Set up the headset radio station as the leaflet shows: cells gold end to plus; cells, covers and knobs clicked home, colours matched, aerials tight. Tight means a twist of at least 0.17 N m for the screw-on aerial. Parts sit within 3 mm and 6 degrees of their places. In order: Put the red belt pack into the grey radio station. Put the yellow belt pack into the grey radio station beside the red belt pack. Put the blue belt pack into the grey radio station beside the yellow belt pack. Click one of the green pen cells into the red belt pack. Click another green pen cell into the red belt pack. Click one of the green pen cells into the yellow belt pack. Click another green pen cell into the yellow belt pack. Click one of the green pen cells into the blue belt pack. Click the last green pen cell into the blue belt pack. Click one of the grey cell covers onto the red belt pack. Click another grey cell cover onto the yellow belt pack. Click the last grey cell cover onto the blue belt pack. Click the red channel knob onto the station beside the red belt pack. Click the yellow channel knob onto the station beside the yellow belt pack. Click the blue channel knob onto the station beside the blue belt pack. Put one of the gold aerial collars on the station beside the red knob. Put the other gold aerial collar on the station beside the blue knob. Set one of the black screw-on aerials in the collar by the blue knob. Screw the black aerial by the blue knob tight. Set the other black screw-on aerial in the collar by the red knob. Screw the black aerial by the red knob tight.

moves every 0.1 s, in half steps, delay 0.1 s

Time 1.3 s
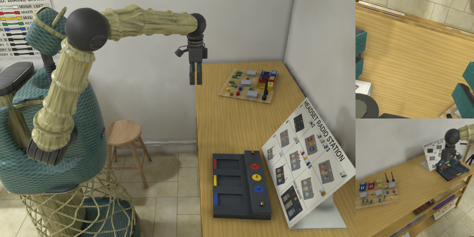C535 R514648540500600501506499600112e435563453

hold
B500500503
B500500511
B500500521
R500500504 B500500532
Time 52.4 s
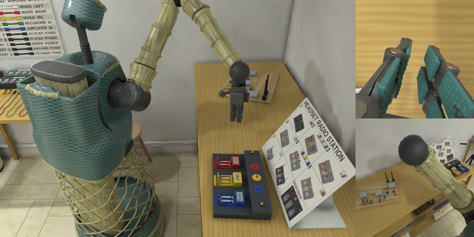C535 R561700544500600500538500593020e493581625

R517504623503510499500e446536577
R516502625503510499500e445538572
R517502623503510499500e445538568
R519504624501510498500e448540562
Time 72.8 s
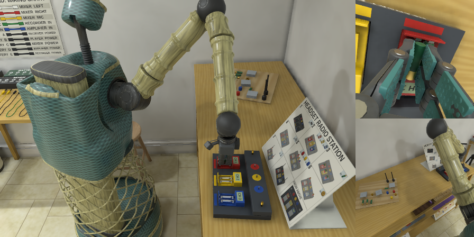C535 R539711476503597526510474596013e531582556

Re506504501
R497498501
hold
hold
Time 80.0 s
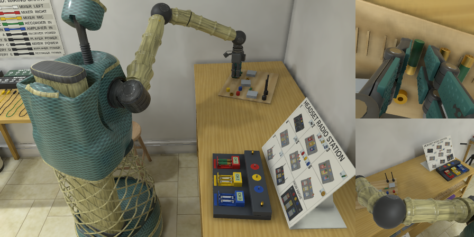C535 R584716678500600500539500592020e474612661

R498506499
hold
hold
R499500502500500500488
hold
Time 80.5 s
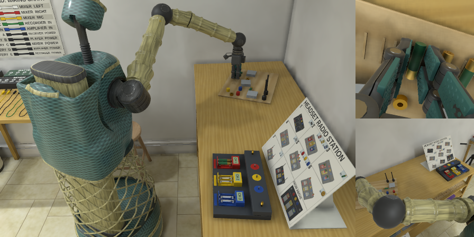C535 R584717678500600500539500592020e474613661

hold
hold
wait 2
R499482497
R498464492
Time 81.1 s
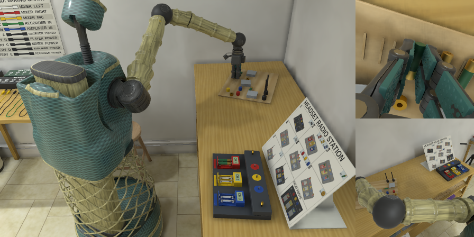C535 R584717678500600500539500592013e474612661

R492450465e482470487
R485448434e479460481
R479458405500498500500e478450474
R474474388e482450471
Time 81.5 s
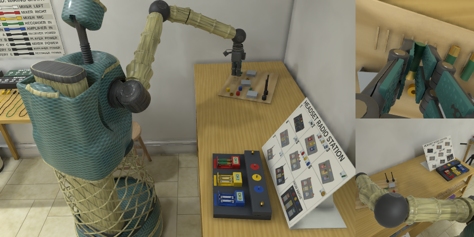C535 R582707668500600501539499592013e469603657

R473488383499496502500e490454469
R472494380497494501500e496458467
R473496378497494501500e498458467
R473496378497494501500e505458464
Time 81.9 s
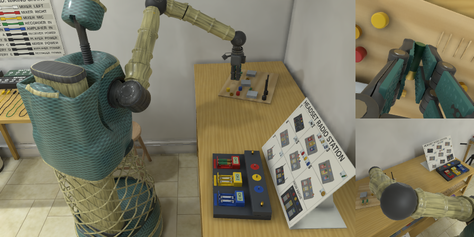C535 R577705643500600501536499593013e468593649

R471496377497494501500e509458461
R472498380499494502500e511460458
R472496380499496502500e514462455
R473496378497496501500e516462452
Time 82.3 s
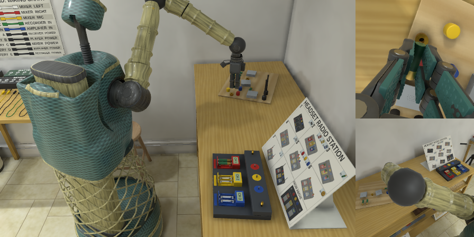C535 R571704617500600501532499595013e471584639

R471496377498494499500e520460449
R473496378498494499500e524462447
R473498378497494501500e527464442
R472498380497494501500e528466440
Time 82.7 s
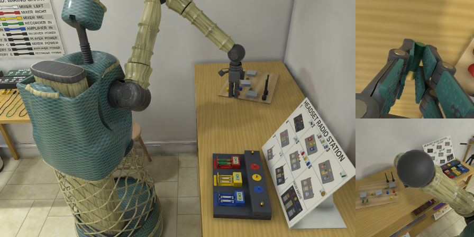C535 R566703590501600501528499596013e476574627

R471496377497494501500e528466435
R472496380499494502500e530468432
R473498378e532470428
R475498379498496499500e529472426
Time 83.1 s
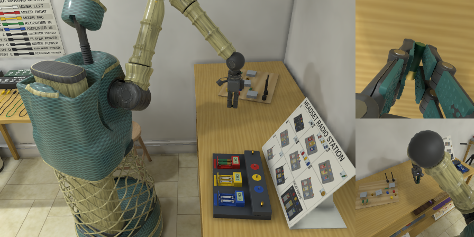C535 R560703564500600501524499597013e482567611

R473496378498494499500e528474424
R473496378497494501500
R472496380497494501500
R473498378497494501500
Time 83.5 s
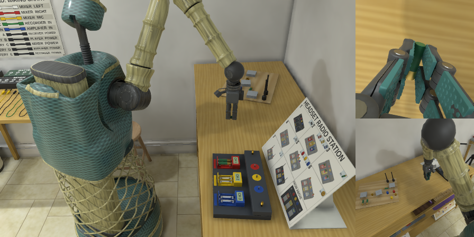C535 R554702538500600501520499598013e488561592

R473496378497494501500e530492432
R473496378497494501500e544508460
R475496379e556520475
R475498379497496501500e560524472
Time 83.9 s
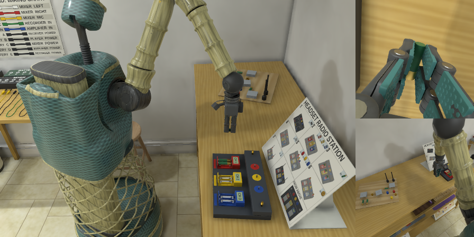C535 R549702512500600501516499599013e497561579

R474498377497494501500e556522458
R472496376498494499500e563526455
R473496378498494499500e573536461
R475500379e568536449
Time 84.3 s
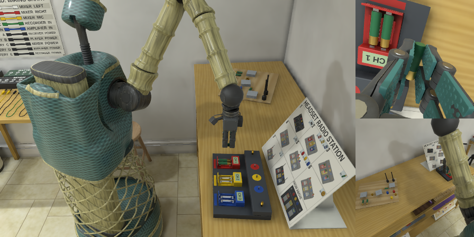C535 R543701486500600502512498599013e510566569

R476506382497496501500e568540442
R474512388e571546441
R482522416e564546454
R489528447e542534464
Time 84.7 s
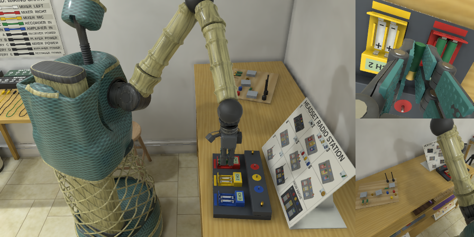C535 R538703462500600501509499600013e524575556

R493516475e520516481
R497502494
hold
hold
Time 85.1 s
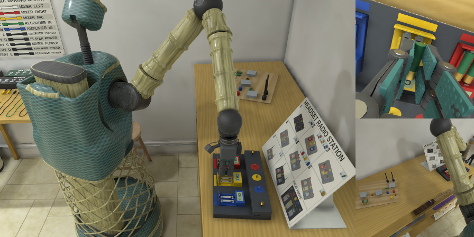C535 R537707457500600501509499600013e526577554

R498508499e509508501
R498518499e518516501
R499520502e521520503
R499516502498500499500e520518505
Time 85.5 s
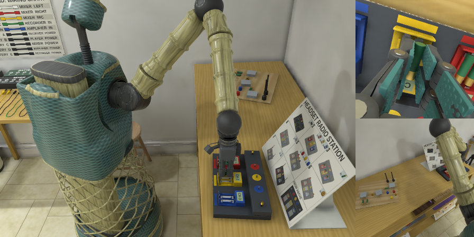C535 R537709457500600500509500600013e529580554

R497512501e513512501
R497512501e506506494
Re501502494
hold
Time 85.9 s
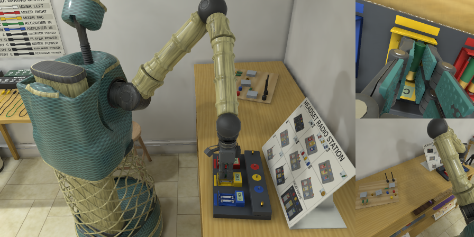C535 R537712457500600499509501600013e531581554

hold
R500500500
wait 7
R500500500500500500510
R500500500500500500506
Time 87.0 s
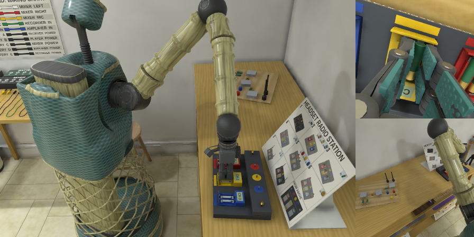C535 R537712457500600500509500600014e531581554

hold
R497498501
R497494501
R499486502
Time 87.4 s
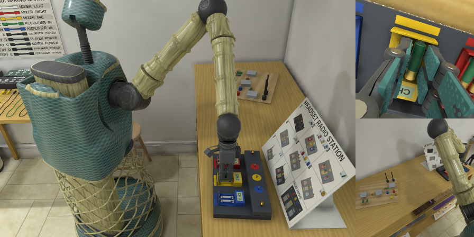C535 R537711457500600500509500600020e531581554

R499478502
R500482500
hold
R500500500502500501500
